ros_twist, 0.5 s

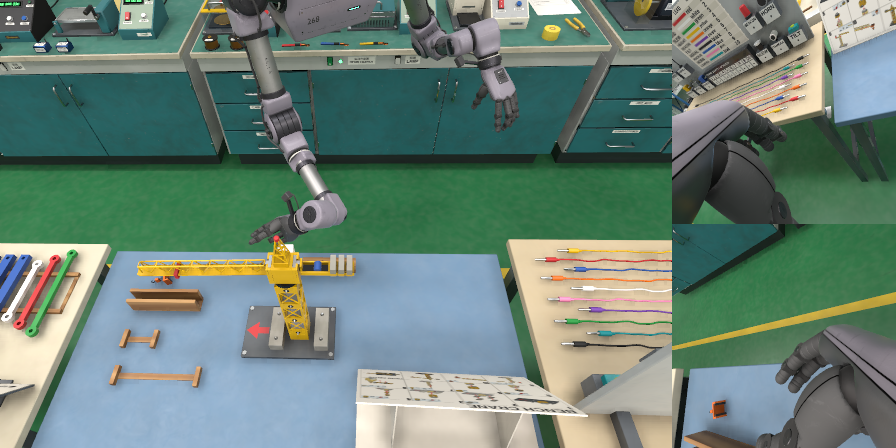R 344 -415 866, -9 -96 -28, -69 26 -68, 51, tips 15 14 124, 23 79 125, 5 80 126, -11 40 66, -27 38 59. L 395 332 1029, 0 0 -100, -100 0 0, 96, tips 15 12 123, 26 -105 124, 5 -106 125, -16 -106 122, -40 -102 103. Base. Camera 1078 -503 1802, -56 26 -79, 47 88 -4

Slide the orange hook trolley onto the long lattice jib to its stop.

right_twist: {linear: {x: 0.000, y: 0.000, z: 0.000}, angular: {x: 0.00, y: 0.00, z: 0.00}}
right_gripper: {position: 0.051}
right_thumb: {thumb_x: 0.000, thumb_y: 0.000, thumb_z: 0.000}
right_index: {index_x: 0.000, index_y: 0.000, index_z: 0.000}
right_middle: {middle_x: 0.000, middle_y: 0.000, middle_z: 0.000}
right_ring: {ring_x: 0.000, ring_y: 0.000, ring_z: 0.000}
right_little: {little_x: 0.000, little_y: 0.000, little_z: 0.000}
left_twist: {linear: {x: 0.000, y: 0.000, z: 0.000}, angular: {x: 0.00, y: 0.00, z: 0.00}}
left_gripper: {position: 0.096}
left_thumb: {thumb_x: 0.000, thumb_y: 0.000, thumb_z: 0.000}
left_index: {index_x: 0.000, index_y: 0.000, index_z: 0.000}
left_middle: {middle_x: 0.000, middle_y: 0.000, middle_z: 0.000}
left_ring: {ring_x: 0.000, ring_y: 0.000, ring_z: 0.000}
left_little: {little_x: 0.000, little_y: 0.000, little_z: 0.000}
cmd_vel: {linear: {x: 0.015, y: -0.229}, angular: {z: -0.004}}
